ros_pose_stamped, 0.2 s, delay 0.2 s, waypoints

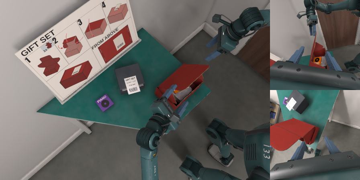R 454 -193 215, 27 33 -90, 43 -88 -20, 63. L 437 56 253, 4 -96 -26, -83 12 -55, 72. Base. Camera 398 347 1045, 21 -25 -94, -78 -63 -1
right_pose: {position: {x: 0.4541, y: -0.1931, z: 0.2152}, orientation: {x: -0.955, y: -0.200, z: -0.170, w: 0.138}}
right_gripper: {position: 0.0635}
left_pose: {position: {x: 0.4370, y: 0.0560, z: 0.2528}, orientation: {x: 0.382, y: -0.696, z: 0.544, w: 0.270}}
left_gripper: {position: 0.0717}
base: {forward: 0.0000, left: 0.0000, turn_left: 0.000}

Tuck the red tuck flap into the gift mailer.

right_pose: {position: {x: 0.4542, y: -0.1937, z: 0.2158}, orientation: {x: -0.955, y: -0.200, z: -0.170, w: 0.138}}
right_gripper: {position: 0.0101}
left_pose: {position: {x: 0.4387, y: 0.0380, z: 0.2578}, orientation: {x: 0.381, y: -0.697, z: 0.544, w: 0.269}}
left_gripper: {position: 0.0220}
base: {forward: 0.0001, left: -0.0003, turn_left: 0.000}
